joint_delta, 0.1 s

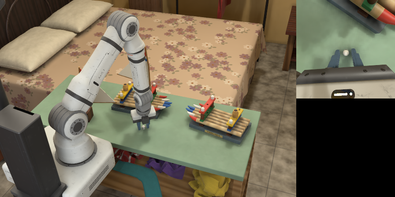R joints 16 44 131 98 12 -158, 460 -65 16, 17 16 -97, 70 -71 0, 32. Torso joints 568. Camera -648 -779 1154, 69 42 -59, 48 -87 -6

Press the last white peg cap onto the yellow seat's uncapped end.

R500500500499500500469
